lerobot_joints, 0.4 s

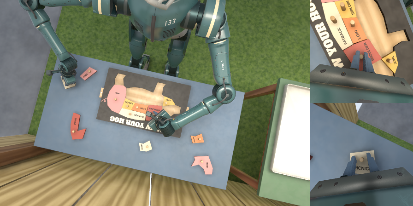R joints 66 79 -98 115 -141 68 103, 399 -446 30, 31 -37 -88, -76 -65 1, 32. L joints 69 28 -85 76 -80 76 -84, 470 77 42, -26 -36 -89, -81 59 0, 12. Torso joints 462. Base. Camera 500 84 1245, -8 -1 -100, -23 97 1
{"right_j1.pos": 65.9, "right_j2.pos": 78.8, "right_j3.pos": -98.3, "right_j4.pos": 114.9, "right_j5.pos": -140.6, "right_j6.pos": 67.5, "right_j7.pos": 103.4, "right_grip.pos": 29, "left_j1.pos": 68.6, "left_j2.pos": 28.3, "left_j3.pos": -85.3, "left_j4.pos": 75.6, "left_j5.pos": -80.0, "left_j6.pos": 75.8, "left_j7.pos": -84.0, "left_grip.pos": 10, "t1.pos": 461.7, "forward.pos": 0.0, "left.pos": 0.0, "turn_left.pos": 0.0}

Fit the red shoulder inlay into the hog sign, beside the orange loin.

{"right_j1.pos": 65.9, "right_j2.pos": 78.6, "right_j3.pos": -98.2, "right_j4.pos": 114.8, "right_j5.pos": -140.5, "right_j6.pos": 67.9, "right_j7.pos": 103.9, "right_grip.pos": 5, "left_j1.pos": 68.4, "left_j2.pos": 27.3, "left_j3.pos": -85.4, "left_j4.pos": 73.9, "left_j5.pos": -80.0, "left_j6.pos": 76.1, "left_j7.pos": -85.7, "left_grip.pos": 6, "t1.pos": 461.8, "forward.pos": -0.1, "left.pos": 0.1, "turn_left.pos": 0.0}
